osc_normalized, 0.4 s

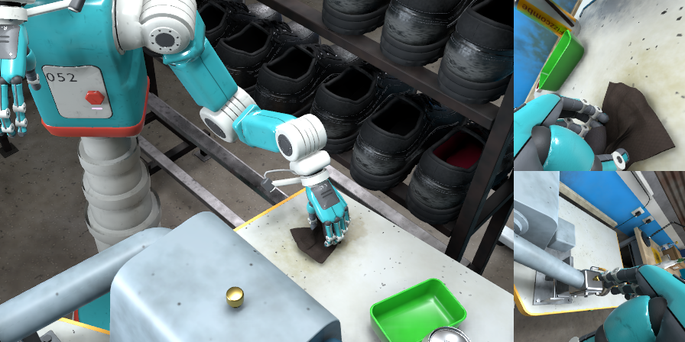R 345 34 1107, 0 0 -100, 100 0 0, 63, tips 10 -8 81, 14 69 82, 3 70 83, -8 70 80, -19 69 68. L 255 393 770, 2 1 -100, -83 -56 -2, 27, tips 11 -13 82, 14 -50 83, 3 -48 82, -8 -45 80, -18 -46 72. Camera 868 286 1550, -69 0 -72, 0 100 1

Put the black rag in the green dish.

[0.000, 0.003, 0.000, 0.000, 0.000, 0.000, -1.00, 0.000, 0.000, 0.000, 0.000, 0.000, 0.000, 0.000, 0.000, 0.000, 0.000, 0.000, 0.000, 0.000, 0.000, 0.000, 0.126, 0.052, -0.002, 0.000, 0.000, 0.000, 0.13, 0.000, 0.000, 0.000, 0.000, 0.000, 0.000, 0.000, 0.000, 0.000, 0.000, 0.006, 0.000, 0.000, 0.000, 0.000]
